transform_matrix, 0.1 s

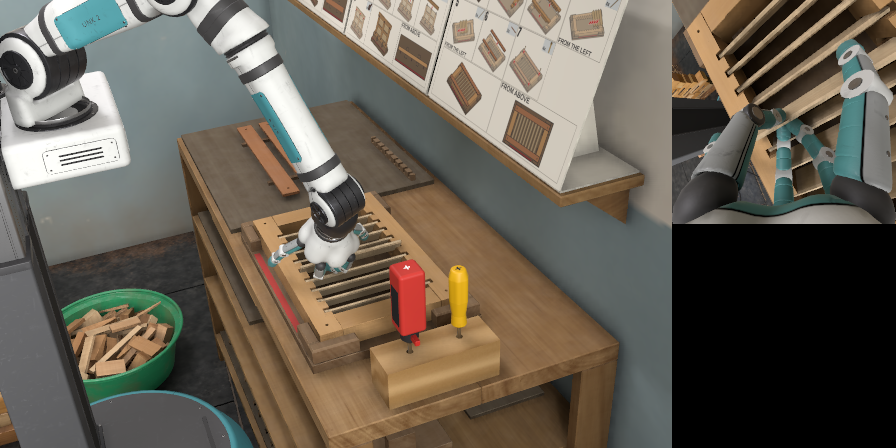R 457 -243 66, 4 58 -81, 1 -82 -58, 2, tips 0 -9 145, 89 -29 145, 6 7 146, -6 7 146, -89 -29 145. Base. Camera 105 -1463 882, 26 83 -50, 94 -34 -8
matrix: 0.999 0.011 0.042 0.457 -0.015 -0.815 0.579 -0.243 0.041 -0.579 -0.814 0.066; gripper: 0.002; thumb: 0.000 -0.009 0.145; index: 0.089 -0.029 0.145; middle: 0.006 0.007 0.146; ring: -0.006 0.007 0.146; little: -0.089 -0.029 0.145
base: 0.000 0.000 0.000

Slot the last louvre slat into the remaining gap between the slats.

matrix: 0.999 0.012 0.042 0.457 -0.015 -0.815 0.579 -0.243 0.041 -0.579 -0.814 0.065; gripper: 0.017; thumb: 0.000 0.014 0.128; middle: -0.010 -0.013 0.128; ring: 0.008 -0.010 0.131; little: -0.090 -0.029 0.145
